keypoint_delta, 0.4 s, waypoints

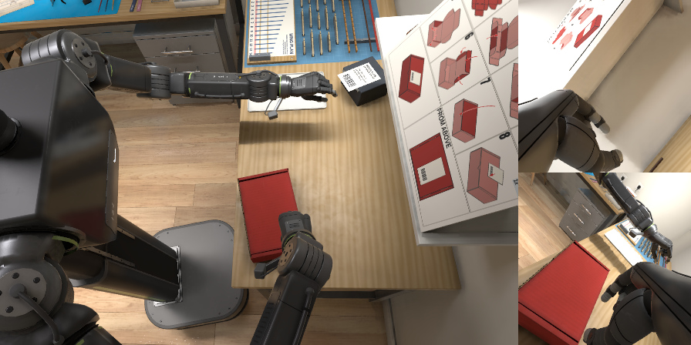R -6 725 186, 0 100 0, -13 0 99, 24, tips 12 14 105, 13 64 105, 6 36 63, -8 34 55, -18 33 50. L 123 759 590, 77 64 5, -63 75 18, 14, tips 13 -21 104, 13 -57 105, 6 -37 62, -8 -34 55, -18 -32 50. Base. Camera 1723, -9 90 43, 99 10 0

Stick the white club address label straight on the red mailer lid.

R500505499499499500500499500t500500500i500500500m500500500r500500500l500500500 L534530577517470552508453577t500501500i500500500r500500500l500500500 B500500500
